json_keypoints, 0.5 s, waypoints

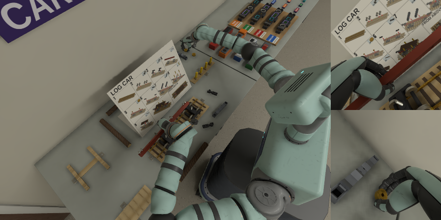R 686 -505 862, 0 0 -100, 98 -21 0, 17, tips 13 25 104, 20 55 105, 5 54 105. L 504 105 966, 8 -10 -99, -98 16 -9, 0, tips 14 -36 102, 20 -48 104, 5 -44 103. Base. Camera 321 376 1711, 27 -42 -87, -88 -48 -4
{"right": {"points": [685.6, -505.8, 982.4, 667.8, -501.3, 862.4, 704.0, -509.2, 862.5], "thumb": [12.9, 24.6, 104.2], "index": [20.4, 54.9, 105.3], "middle": [4.7, 53.5, 104.8]}, "left": {"points": [495.4, 117.6, 1084.9, 494.7, 106.8, 964.9, 514.3, 103.6, 966.8], "thumb": [13.8, -35.6, 102.2], "index": [20.0, -48.1, 104.1], "middle": [4.8, -43.7, 102.9]}, "base": [0.0, 0.0, 0.000]}

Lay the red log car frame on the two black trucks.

{"right": {"points": [685.5, -505.7, 982.7, 674.8, -502.7, 862.7, 696.6, -507.5, 862.7], "thumb": [13.9, 36.4, 101.0], "index": [18.7, 49.2, 103.1], "middle": [4.7, 47.8, 102.7]}, "left": {"points": [530.6, 219.2, 1082.2, 531.7, 208.2, 962.2, 551.4, 205.0, 964.4], "thumb": [15.3, -41.5, 100.1], "index": [18.0, -42.1, 102.1], "middle": [4.7, -42.4, 101.8]}, "base": [-0.1, 0.2, 0.000]}
